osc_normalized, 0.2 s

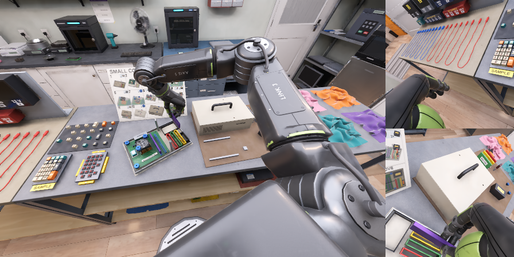R 513 -159 185, 0 19 -98, 4 -98 -19, 3, tips 15 39 124, 24 56 126, 6 57 125, -10 43 56, -22 42 51. L 349 470 219, 0 0 -100, -82 -57 1, 96, tips 15 12 123, 21 -106 124, 4 -106 125, -13 -107 122, -28 -104 102. Base. Head -28 48. Camera 92 -35 570, 59 -32 -74, -47 -88 0

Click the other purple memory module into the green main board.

[0.020, 0.285, -0.031, -0.013, 0.007, 0.055, 1.00, 0.000, 0.000, 0.000, 0.000, 0.000, 0.000, 0.000, 0.000, 0.000, 0.000, 0.000, 0.000, 0.000, 0.000, 0.000, 0.000, 0.000, 0.000, 0.000, 0.000, 0.000, -1.00, 0.000, 0.000, 0.000, 0.000, 0.000, 0.000, 0.000, 0.000, 0.000, 0.000, 0.000, 0.000, 0.000, 0.000, 0.000, 0.000, 0.000, 0.000, 0.000, 0.000]
